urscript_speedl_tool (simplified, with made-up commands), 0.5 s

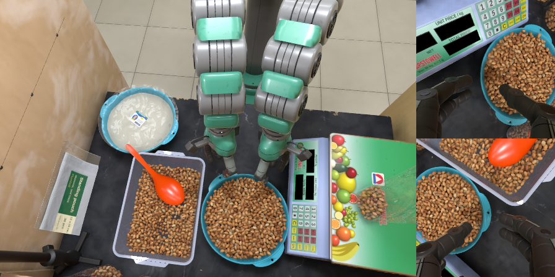R 1 707 228, -1 96 -27, -49 23 84, 39, tips 0 -28 145, 12 27 147, -12 27 147. L 129 714 209, 4 94 -33, -66 -23 -72, 39, tips 0 28 145, 12 -27 146, -12 -27 146. Camera 832, -4 92 39, 100 4 0

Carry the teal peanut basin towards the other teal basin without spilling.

right: speedl(in_tool([-0.007, -0.010, 0.047, -0.01, 0.00, 0.05]), a=5)
right: rq_move(177)
right: set_thumb([0.000, 0.000, 0.000])
right: set_index([0.000, 0.000, 0.000])
right: set_middle([0.000, 0.000, 0.000])
left: speedl(in_tool([0.001, 0.013, 0.034, 0.00, 0.00, 0.00]), a=5)
left: rq_move(177)
left: set_thumb([0.000, 0.000, 0.000])
left: set_index([0.000, 0.000, 0.000])
left: set_middle([0.000, 0.000, 0.000])
